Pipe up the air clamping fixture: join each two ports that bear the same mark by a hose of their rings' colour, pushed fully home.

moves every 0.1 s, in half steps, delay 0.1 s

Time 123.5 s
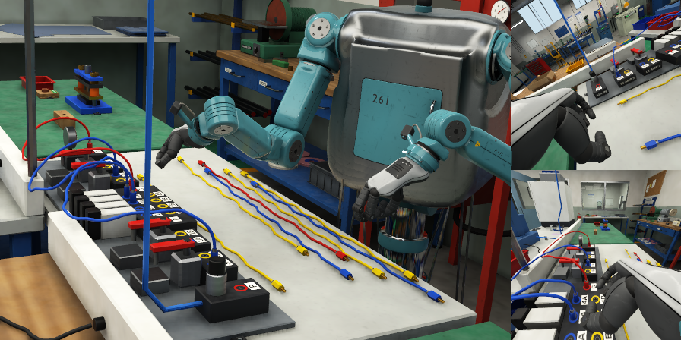C516 R452621672436577494491501600016t517525607i517569608m506544574e524614702 L563620588485597520580500560016t517475607i517432607m507457574e656601605

R544460499503470495500e536512503
R533476494504464493500e522512518
R525488492504464493500e513512524
R521496491504464493500e508514527
R519500488504462493500
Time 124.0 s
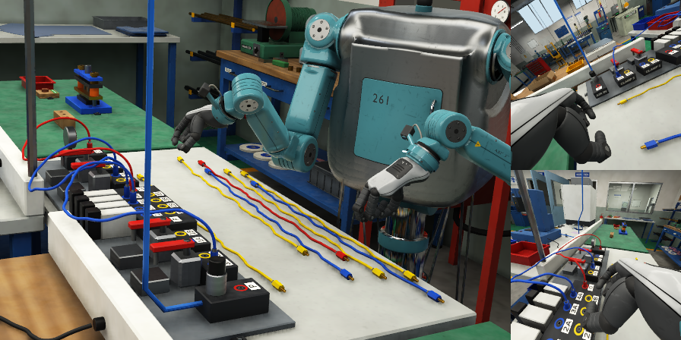C516 R463611671445581478463500593016t517525607i517569608m506544574e533617703 L563620588485597520580500560016t517475607i517432607m507457574e656601605

R517502488504462493500
R515504489503462495500
R515504489503462495500
R513504489505462495500
R513506489506464493500
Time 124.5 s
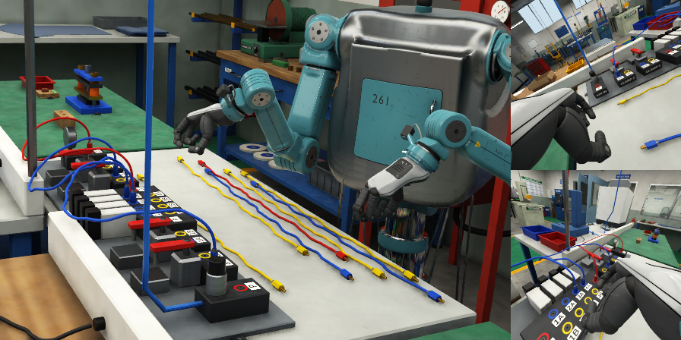C516 R468612667458584466436500577016t517525607i517569608m506544574e535620710 L563620588484597520580500560016t517475607i517432607m507457574e656601605

R513506489506464493500e493504529
R513506489505462495500
R513506489507462496500
R513508489507462496500
R514508487507462496500
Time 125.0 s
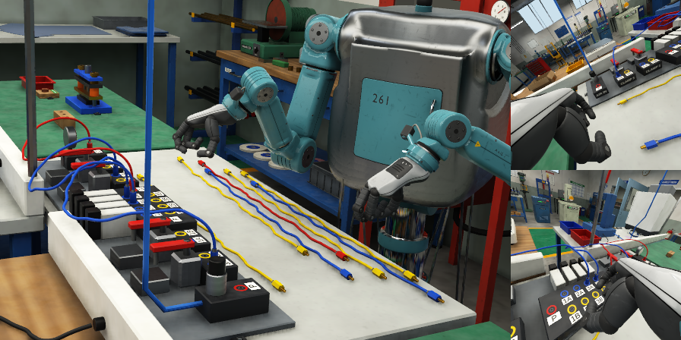C516 R472614664477588459412499548016t517525607i517569608m506544574e534621717 L563620588485597520580500560016t517475607i517432607m507457574e656601605

R514508487507464498500e482500531
R514508487507464498500e475498535
R514510487507462498500e478496531
R514510487507462498500e485496527
R514512487506462500500e486496523
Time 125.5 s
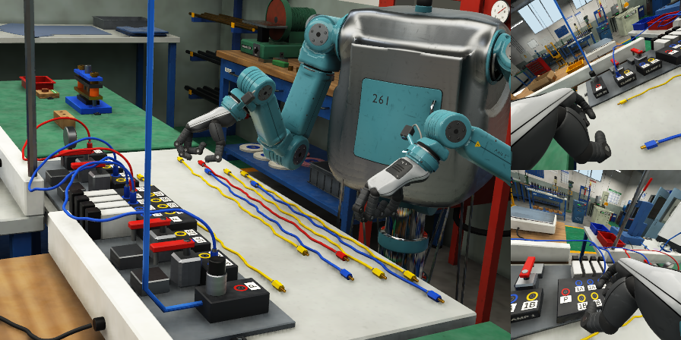C516 R477617660493591460401499516016t517525607i517569608m506544574e529621725 L563620588485597520580500560016t517475607i517432607m507457574e656601605

R512512486506464500500e486496521
R509512488506468500500
R508508492506474500500
R508506494504480501500
R503504495502488500500
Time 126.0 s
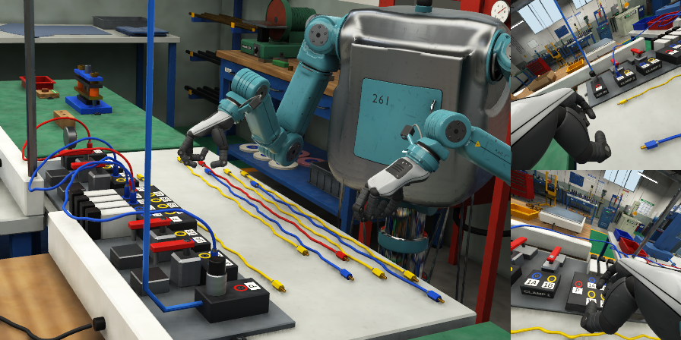C516 R480619658504594465401499487016t517525607i517569608m506544574e526620730 L563620588484597520580500560016t517475607i517432607m507457574e656601605

hold
R500500500
R500500500500500500500
hold
R500500500
hold
B500499499
B497494489
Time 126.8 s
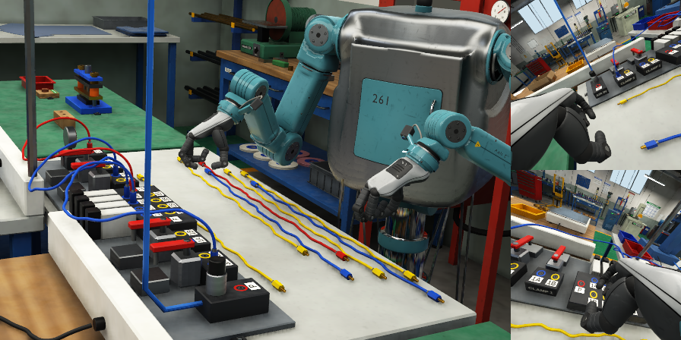C516 R480620657505594466401499484016t517525607i517569608m506544574e525620731 L563620588485597520580500560016t517475607i517432607m507457574e656601605

B493486473
B488477456
B485471445
B484469441
B485472446
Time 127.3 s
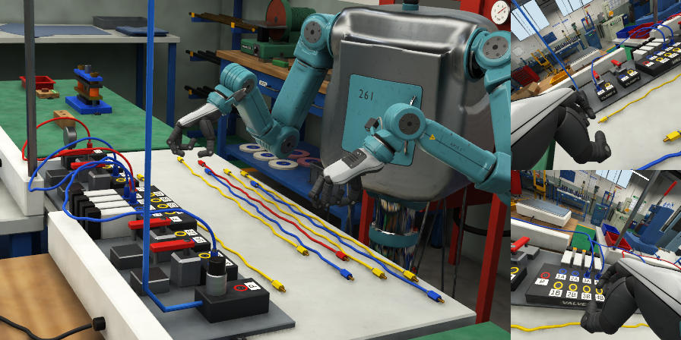C516 R469620686500594466400499498016t517525607i517569608m506544574e525620749 L542620606488597522588500548016t517475607i517432607m507457574e640601609

B489479459
B494489477
B498494489
B500490482
B500480465
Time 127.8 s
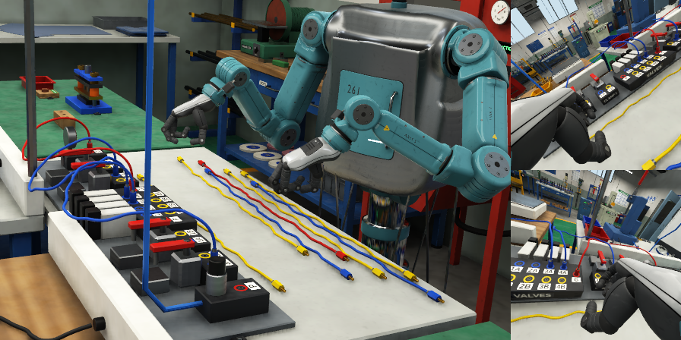C516 R464620710496594466400499509016t517525607i517569608m506544574e526620770 L527620622490597524593500538016t517475607i517432607m507457574e622601615

B499470449
B498465442
B498466443
B498472452
B499482468
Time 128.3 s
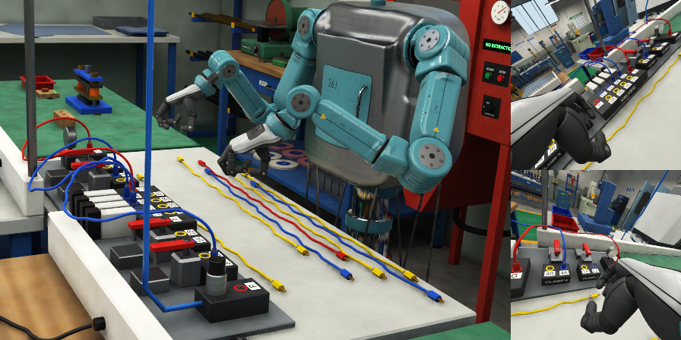C516 R455620750490594467404500528016t517525607i517569608m506544574e527620794 L499620652495597525598500519016t517475607i517432607m507457574e594601625

B500493487
hold
hold
hold
hold
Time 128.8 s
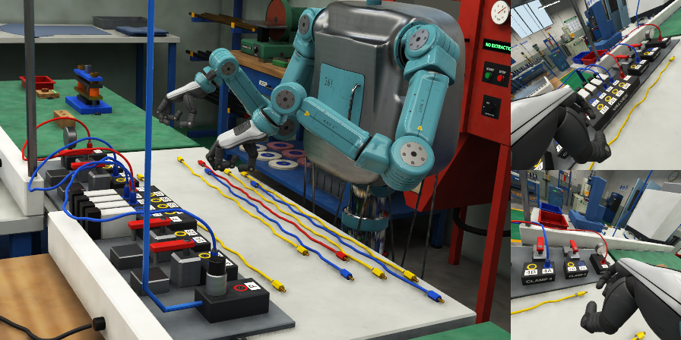C516 R454620757489594468405499532016t517525607i517569608m506544574e529620801 L495620657496597525599500516016t517475607i517432607m507457574e585601629

hold
hold
R500504533507486498500 L526504486496496499500
R497508569511474497500 L552508474492490498500
R499508586513468497500 L566508469488488497500
